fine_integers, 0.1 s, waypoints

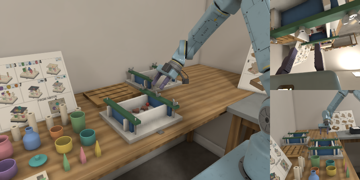R 531 -18 939, 7 65 -76, -99 11 0, 49. Camera -42 525 1251, 75 -53 -39, -58 -82 -1
53066,-1752,93926,-16924,18955,6302,4880

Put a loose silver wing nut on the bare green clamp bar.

53064,-1700,93900,-18422,20601,4302,4880
